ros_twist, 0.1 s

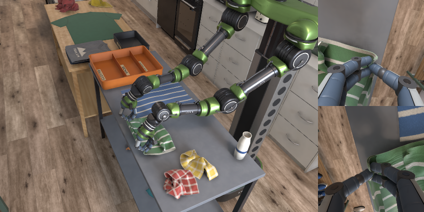R 816 -82 68, 11 0 -99, -99 10 -11, 0, tips 0 -5 141, 12 7 144, -12 7 144. L 814 155 68, 6 0 -100, 99 11 6, 0, tips 0 5 141, 12 -7 144, -12 -5 144. Base. Camera 1150 924 1083, -35 -67 -65, -90 42 5

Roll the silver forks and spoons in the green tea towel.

right_twist: {linear: {x: -0.031, y: -0.004, z: 0.077}, angular: {x: 0.00, y: 0.06, z: 0.00}}
right_gripper: {position: 0.000}
right_thumb: {thumb_x: 0.000, thumb_y: 0.000, thumb_z: 0.000}
right_index: {index_x: 0.000, index_y: 0.000, index_z: 0.000}
right_middle: {middle_x: 0.000, middle_y: 0.000, middle_z: 0.000}
left_twist: {linear: {x: -0.028, y: 0.002, z: 0.070}, angular: {x: 0.00, y: 0.00, z: 0.00}}
left_gripper: {position: 0.000}
left_thumb: {thumb_x: 0.000, thumb_y: 0.000, thumb_z: 0.000}
left_index: {index_x: 0.000, index_y: 0.000, index_z: 0.000}
left_middle: {middle_x: 0.000, middle_y: 0.000, middle_z: 0.000}
cmd_vel: {linear: {x: 0.000, y: 0.000}, angular: {z: 0.00}}
